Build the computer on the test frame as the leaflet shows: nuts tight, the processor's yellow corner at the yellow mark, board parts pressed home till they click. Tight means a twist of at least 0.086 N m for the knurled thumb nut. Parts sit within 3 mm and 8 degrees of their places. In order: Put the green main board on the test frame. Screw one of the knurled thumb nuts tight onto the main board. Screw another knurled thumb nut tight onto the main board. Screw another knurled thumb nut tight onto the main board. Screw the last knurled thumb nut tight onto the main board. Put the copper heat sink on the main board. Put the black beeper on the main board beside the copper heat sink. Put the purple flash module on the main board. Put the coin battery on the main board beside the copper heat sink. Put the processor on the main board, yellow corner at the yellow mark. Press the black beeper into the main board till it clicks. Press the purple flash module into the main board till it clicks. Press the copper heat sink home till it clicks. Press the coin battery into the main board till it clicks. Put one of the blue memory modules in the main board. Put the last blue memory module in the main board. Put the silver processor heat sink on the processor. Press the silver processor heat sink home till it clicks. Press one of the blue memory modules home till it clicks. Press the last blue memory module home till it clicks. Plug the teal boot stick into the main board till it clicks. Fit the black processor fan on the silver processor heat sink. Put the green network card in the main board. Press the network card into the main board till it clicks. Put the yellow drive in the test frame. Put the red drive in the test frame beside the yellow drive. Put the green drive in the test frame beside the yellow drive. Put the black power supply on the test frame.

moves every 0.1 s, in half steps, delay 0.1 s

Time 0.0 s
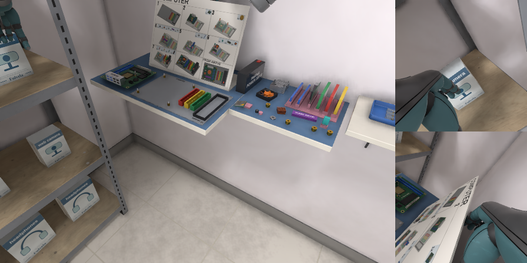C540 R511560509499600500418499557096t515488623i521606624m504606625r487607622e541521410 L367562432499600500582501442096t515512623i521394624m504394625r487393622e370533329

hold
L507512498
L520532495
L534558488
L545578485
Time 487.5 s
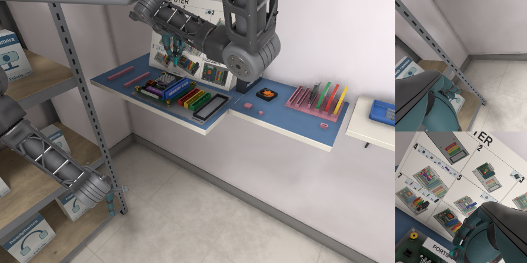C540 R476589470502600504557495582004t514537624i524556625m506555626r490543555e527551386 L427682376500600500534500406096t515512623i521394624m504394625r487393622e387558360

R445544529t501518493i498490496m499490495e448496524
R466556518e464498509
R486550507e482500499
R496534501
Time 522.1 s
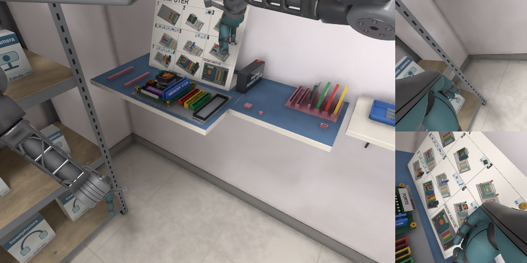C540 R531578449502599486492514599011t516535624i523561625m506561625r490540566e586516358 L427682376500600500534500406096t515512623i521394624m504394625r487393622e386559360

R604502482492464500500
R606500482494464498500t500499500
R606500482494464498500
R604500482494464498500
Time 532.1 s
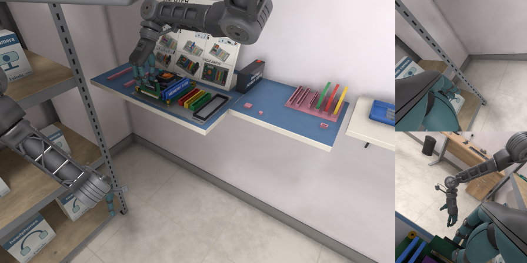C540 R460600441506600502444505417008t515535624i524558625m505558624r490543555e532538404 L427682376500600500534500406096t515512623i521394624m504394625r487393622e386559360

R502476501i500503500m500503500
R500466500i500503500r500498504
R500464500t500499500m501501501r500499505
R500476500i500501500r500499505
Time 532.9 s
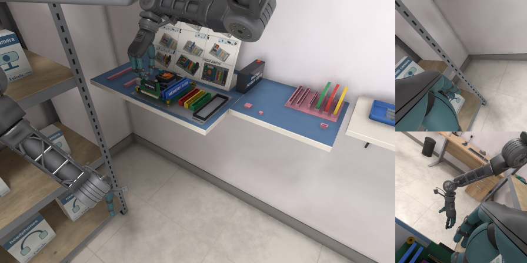C540 R460593441506600502444505417016t515532624i524562625m506562625r490541564e534537405 L427682376500600500534500406096t515512623i521394624m504394625r487393622e386559360

Rt514505500i501513502m500506502r500499502
Rt538522492i503542498m500521505r500498516
Rt548540477i503563485m500562497r497524548
Rt536553461i501561474m498574484r493576548
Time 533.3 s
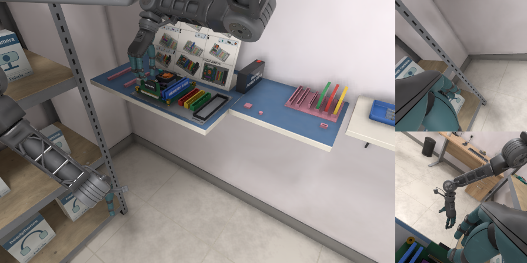C540 R460593441506600502444505417025t541542622i526589627m506576629r490538575e534537405 L427682376500600500534500406096t515512623i521394624m504394625r487393622e386559360

Rt505554456m498563474r493599519
Rt492536469i499517486r495583484
Rt493516486i500507493m499508493r499531485
Rt497501500i497494506m499491507r500506494
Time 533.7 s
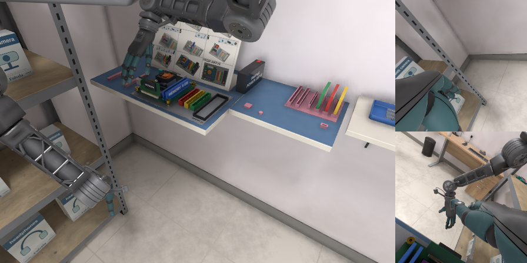C540 R460593441506600502444505417028t561601576i526639601m505649607r482639604e534537405 L427682376500600500534500406096t515512623i521394624m504394625r487393622e386559360

Rt498485510i491463524m499452520r501475515
Rt488471514i491430528m500411500r504432512
Rt476459508i495422516m502412466r507407478
Rt468457496i499442501m503444452r506428452
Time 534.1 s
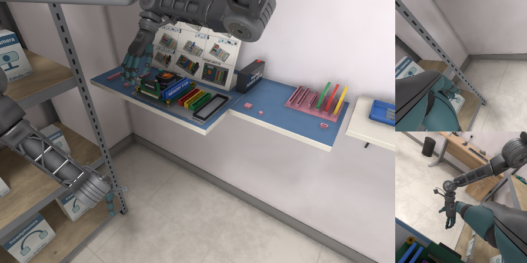C540 R460593441506600502444505417000t552583588i517592628m503578621r485592620e534537405 L427682376500600500534500406096t515512623i521394624m504394625r487393622e386559360

Rm502482467r504469452
Rt485482494
Rt493493499i501495499m500499494r500500492
R500498500t497497498i500497499m500500496e503494503
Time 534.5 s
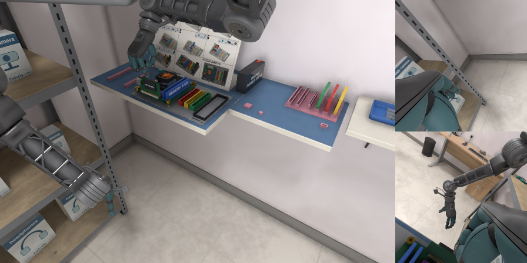C540 R460593441506600502444505417000t523546582i517549625m506543578r490540568e534537405 L427682376500600500534500406096t515512623i521394624m504394625r487393622e386559360

R500492500500508500500
R501486502498518501500i500501500
R501484502495532505500i500501500
R501484502494546507500i500501501
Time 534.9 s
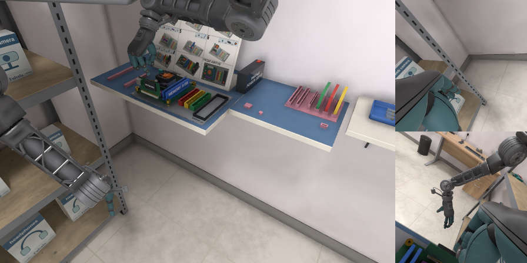C540 R460591441505600500437504422000t522544580i517547624m506543575r490540566e537537403 L427682376500600500534500406096t515512623i521394624m504394625r487393622e387558360

R503490503494560509500
R503496503495570511500
R503500503496574514500
R503500503498574516500
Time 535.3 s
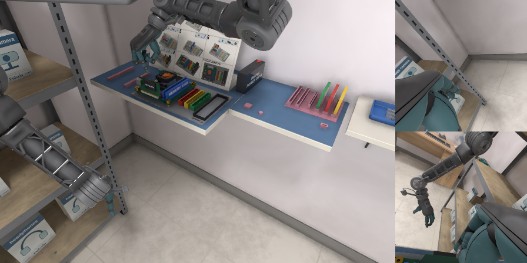C540 R460589442497600496410496457000t521544580i517548625m506543574r490540566e545542392 L427682376500600500534500406096t515512623i521394624m504394625r487393622e387558360

R503500503498572516500
R503502503500572515500
R502502501503574513500
R502502499505572514500
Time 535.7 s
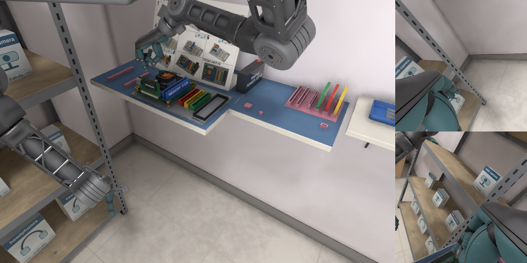C540 R460589443485599500401485508000t521544580i517548624m506543574r490540566e552546375 L427682376500600500534500406096t515512623i521394624m504394625r487393622e387558360

R502508499507566512500
R502518501506556510500
R498522499505540505500
R498520499503526503500
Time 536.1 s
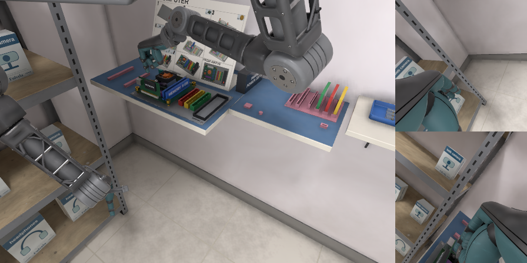C540 R461592443480597511416477549000t521544580i517548624m506543574r490540566e550550359 L427682376500600500534500406096t515512623i521394624m504394625r487393622e387558360

R500514500
R500506500502504501500
hold
hold
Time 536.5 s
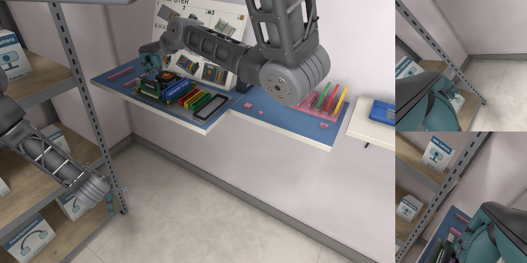C540 R460594443480597514421475555000t521544580i517548624m506543574r490540566e549551356 L427682376500600500534500406096t515512623i521394624m504394625r487393622e387558360

R501510498
R501522498
R499526496
R498522493
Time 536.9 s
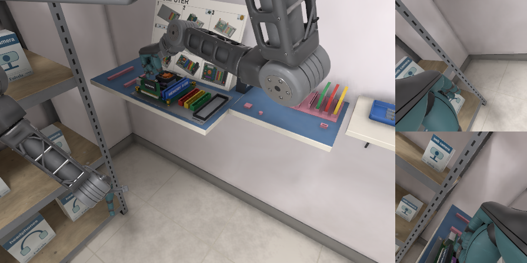C540 R460597443480597515421475555000t521544580i517548624m506543574r490540566e549551356 L427682376500600500534500406096t515512623i521394624m504394625r487393622e387558360

hold
R500516492
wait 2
R501522490
R499530487
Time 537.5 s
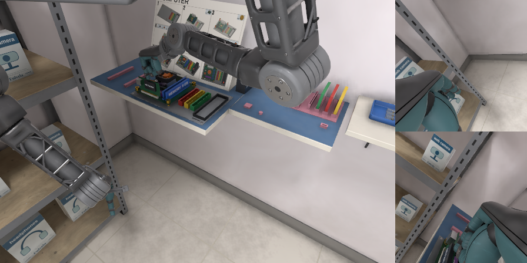C540 R460597443479597516421474555000t521544580i518546624m506543574r490540566e549551355 L427682376500600500534500406096t515512623i521394624m504394625r487393622e387558360

R500536484i499502501
R499542481
R500542484495500497500i499503501
hold
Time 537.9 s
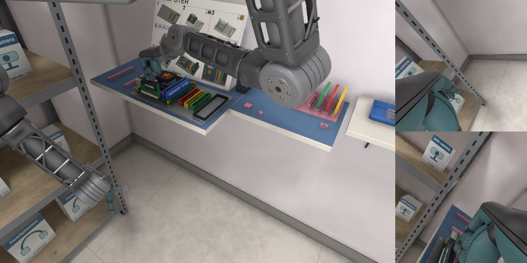C540 R460597443478596517421472555000t521544580i517546624m506543574r490540566e549551354 L427682377500600500534500406096t515512623i521394624m504394625r487393622e387558360

hold
Ri499504501
R500538484i499505502
R501524488
R502508494
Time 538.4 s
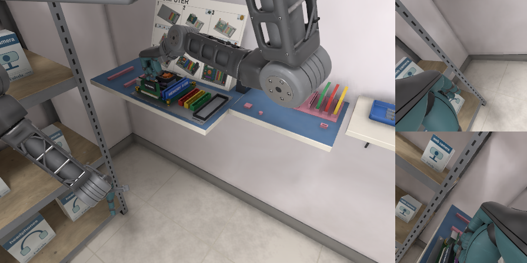C540 R460597443478596516421473555000t521544580i517547624m506543574r490540566e549551355 L427682377500600500534500406096t515512623i521394624m504394625r487393622e387558360

R501492498i499504501
R499476502i499502501
R498466506i500499500
R501472504i500497499
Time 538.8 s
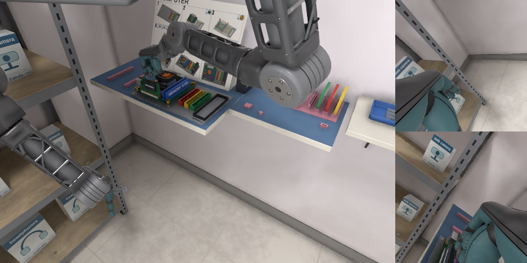C540 R460594442480597514421475556000t521544580i517552626m506543574r490540566e549551356 L427682376500600500534500406096t515512623i521394624m504394625r487393622e386558360

R500486500
hold
hold
R500500500
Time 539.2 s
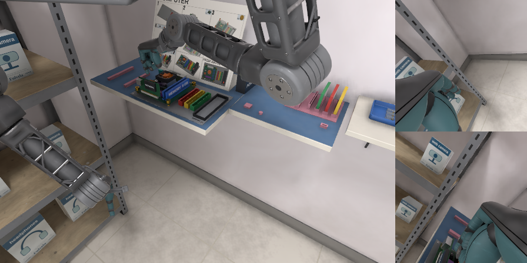C540 R460591443480597514421475556000t521544580i517548625m506543574r490540566e549551356 L427682376500600500534500406096t515512623i521394624m504394625r487393622e387558360

hold
Rt499501508i499508503m500500504
Rt498492529i500527505m499505522
Rt495468543i501545502m499523542
Rt495449534i506545498m500555544
Rt496454515i506531496m501553528
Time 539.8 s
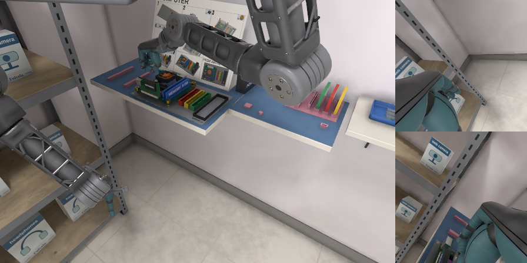C540 R460591443480597514421475556025t518528617i517582629m505554608r490540566e549551356 L427682376500600500534500406096t515512623i521394624m504394625r487393622e387558360

Rt498471500i506516496m501540509
Rt499488498m501518500
hold
Ri500503499
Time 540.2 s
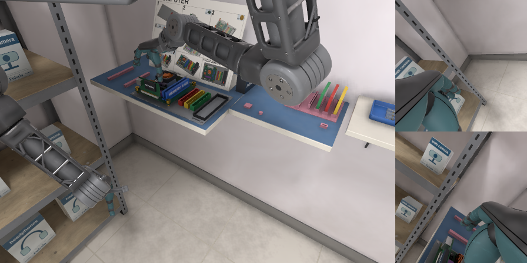C540 R460591443480597514421475556096t515489623i524603625m506605626r490540566e549551356 L427682376500600500534500406096t515512623i521394624m504394625r487393622e387558360

hold
R502498501t500505501i500496500m500494500
R511494499500506500500t500511501i500488500m500488500
R525486498499514498500t500515501i500489500m500488500
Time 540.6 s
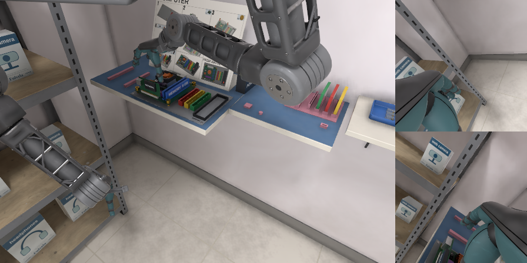C540 R461591443480597514421475556096t515491624i523601626m506603625r490540566e550551355 L427682376500600500534500406096t515512623i521394624m504394625r487393622e387558360

R550476492495528497500t500513500i500494499m500488500
R573468490493540496500t500512500i500491499m500488500
R594472488491552496500t500513500i500488500m500488500e499494419
R604480488491558496500t500513500i500489500m500488500e488494414
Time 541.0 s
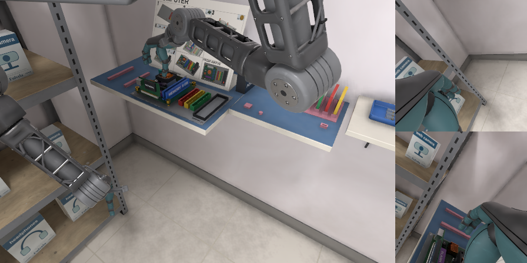C540 R472586441485598515435479573065t515508624i523588625m506587625r490540566e551550344 L427682376500600500534500406096t515512623i521394624m504394625r487393622e387558360

R609490487491562496500t500511500i500488500m500488500
R613496488488564497500t500509500i500488500m500488500
R613500486488564499500t500509500i500488500m500488500
R613500488488562499500t500509500i500488500m500488500
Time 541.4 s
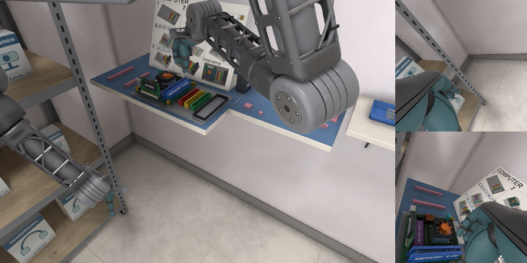C540 R496584438492599512473487595036t515521624i523572626m506572625r490540566e546548328 L427682376500600500534500406096t515512623i521394624m504394625r487393622e387558360

R613502488490562499500t500509500i500494500m500495500
R613502488489562501500t500504500i500495500m500496500
R613502486489564503500i500499500m500499500
R613500486489564503500t501510497i499493498m500493498r500500499
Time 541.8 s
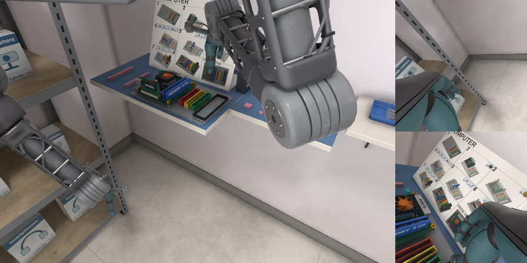C540 R519584436495600506517495598019t515530625i523563626m506564625r490540566e538548320 L427682376500600500534500406096t515512623i521394624m504394625r487393622e387558360

R613500488490562506500t500501500i500499500m500499500
R613500488492562506500t501512496i499494498m500494498r500500498
R615502489492562506500t500497501i501503501m500502501r500500501
R613502488494562509500r500500501
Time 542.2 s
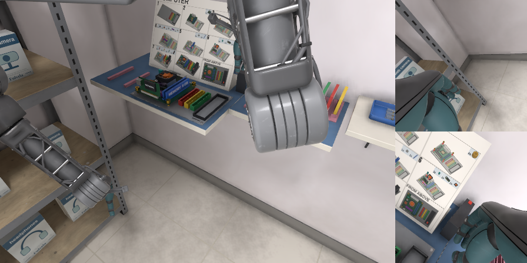C540 R543583433492600503558502581007t515537623i523559624m506559624r490540565e531551322 L427682376500600500534500406096t515512623i521394624m504394625r487393622e387558360

R613502486494562509500
R613500486496562509500i500501500e505514543
R613500486497562510500e518512548
R615500487497562510500e517512554
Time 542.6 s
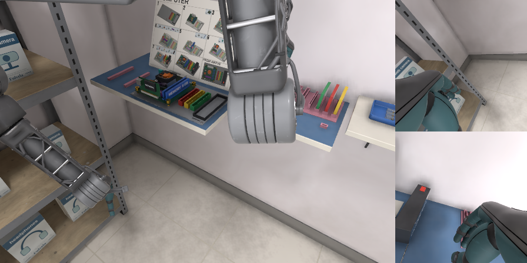C540 R566584430486599504587510548015t515532624i524562625m506562625r490540566e531554330 L427682376500600500534500406096t515512623i521394624m504394625r487393622e387558360

R613500486499562510500e510512563
R611500486499562510500e514508566
R611500486501562511500e520504567
R613502486502562509500e525500569
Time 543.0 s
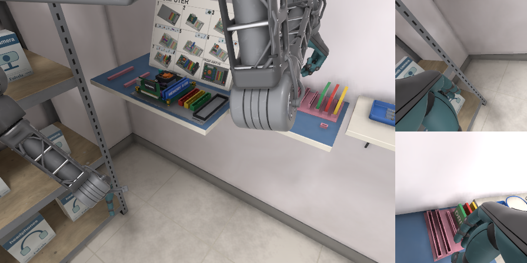C540 R590584427481598511598519505015t515532624i524562625m506562625r490540566e534556344 L427682376500600500534500406096t515512623i521394624m504394625r487393622e387558360

R614510484504562509500e530496568
R610520483504562507500e533492564
R599536485505556505500e531488556
R584548489505548505500
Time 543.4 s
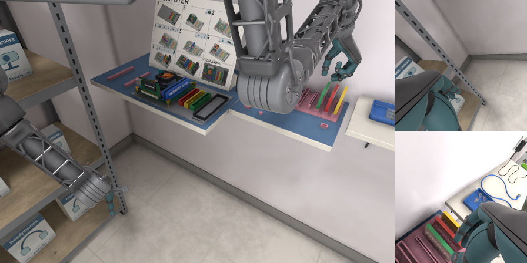C540 R613587424481596523589526463015t515532624i524562625m506562625r490540566e541555357 L427682376500600500534500406096t515512623i521394624m504394625r487393622e387558360

R560542491503534503500
R538528496502520501500
R517514498502510499500
R504506499
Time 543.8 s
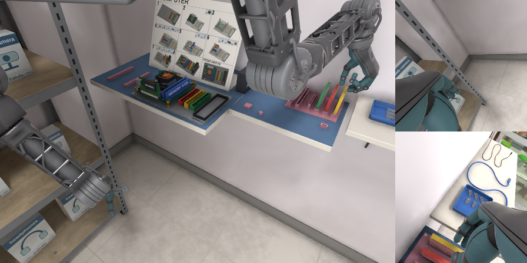C540 R625594423484594529578530445015t515532624i524562625m506562625r490540566e544553362 L427682376500600500534500406096t515512623i521394624m504394625r487393622e387558360

hold
hold
R501512502
R501526504
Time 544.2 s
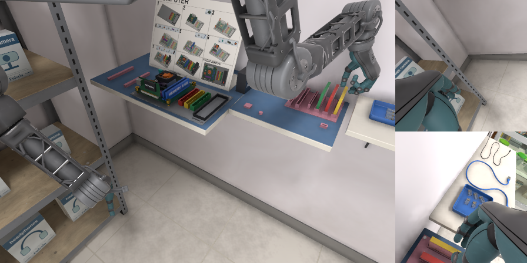C540 R625594423485594530578530445015t515532624i524562625m506562625r490540566e544553362 L427682376500600500534500406096t515512623i521394624m504394625r487393622e387558360

R499532504
R499528502498500499500
R500518500
hold
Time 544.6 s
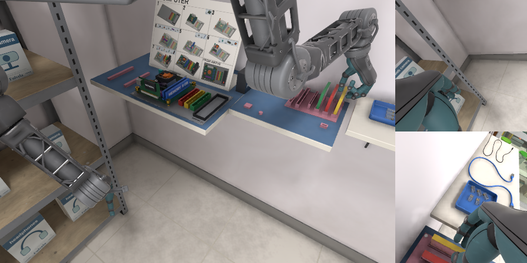C540 R625601423485595529578529445015t515532624i524562625m506562625r490540566e543553363 L427682376500600500534500406096t515512623i521394624m504394625r487393622e387558360

hold
Rt500504500i500496500m500495500
hold
Rt500504500i500495500m500495500
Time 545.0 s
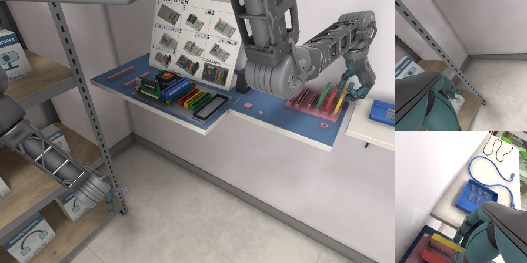C540 R625601423485595529578529445010t515534624i524559625m506559626r490540566e543553363 L427682376500600500534500406096t515512623i521394624m504394625r487393622e387558360

Rt500508498i499496499m500496498
Rt503529487i498487494m499486492r500500497
Rt507544472i496479489m498478486
Rt508545470i496478488m498477485r500500497
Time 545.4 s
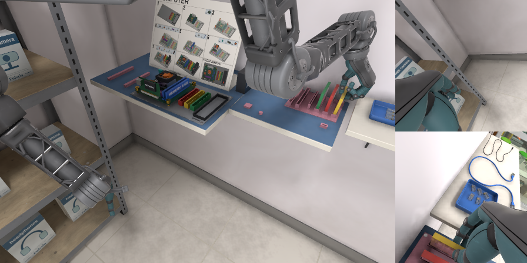C540 R625601423485595529578529445004t515538623i524556624m507557625r490540564e543553363 L427682376500600500534500406096t515512623i521394624m504394625r487393622e387558360

Rt508546468i495476487m498475484r500500497
R499498504t508545469i495476488
R499488504t507543472i496477488m498476485r500500497
R498474501t506539476i496480490m498478487r500501497
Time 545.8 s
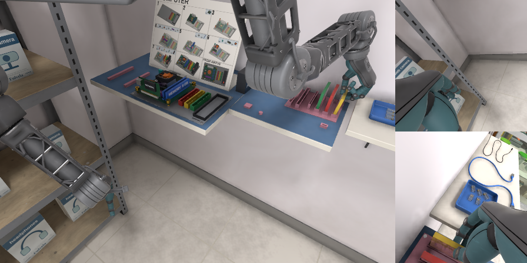C540 R625600423486595528578528445004t515538623i523557624m506558625r490540561e543553363 L427682376500600500534500406096t515512623i521394624m504394625r487393622e387558360

R498464501t506536480i497481492m499480489
R498464501501500502500t505533483i497483493m498481490r500501497
R501476502t504529486i494486494m498483491
R502490501t504524489i493490495m499485492r500501498
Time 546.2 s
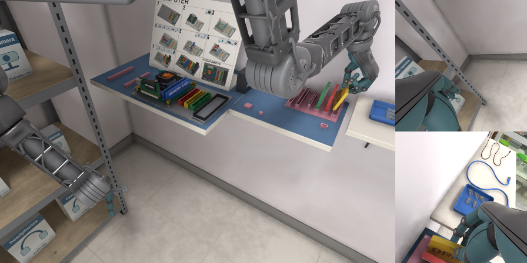C540 R625594424485595529578529445003t515539623i526556625m508558626r490541557e544553363 L427682376500600500534500406096t515512623i521394624m504394625r487393622e387558360

Rt504519492i496491496m498488494
Rt504517493m499487494r500501499
R501498498t504521491i497487495m498485492r500501499
R500490500t504525488i497485494m498484491
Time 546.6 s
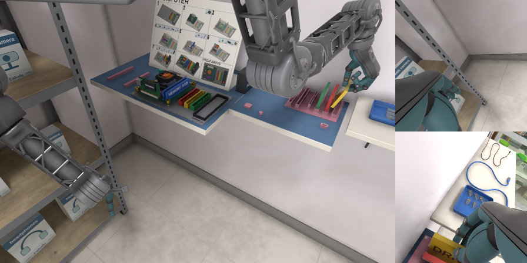C540 R625594423485595529578529445004t515538623i524557625m507557625r490543556e544553363 L427682376500600500534500406096t515512623i521394624m504394625r487393622e387558360

R500478500t505529486i496483493m498483491
R502458501t505530485i496483492m498482490
R500442500500498500500t505532483i496481491m500481489
R491432502500492500500t506534483i497480491e514496495
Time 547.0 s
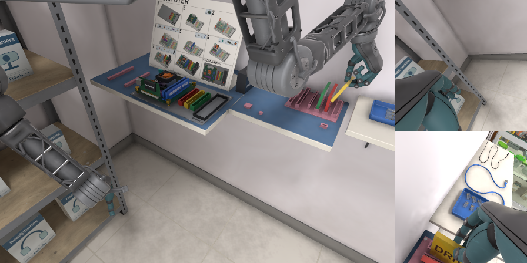C540 R625586423485595529578529445003t515538623i523558625m503555625r490543556e545552364 L427682376500600500534500406096t515512623i521394624m504394625r487393622e387558360

R479434503500484500500t505535482i497479491
R457450505499468498500t505534482i497480491m501483490
R438470508499454496500t502531484m501485492
R416488511499442496500t500528486m501487493
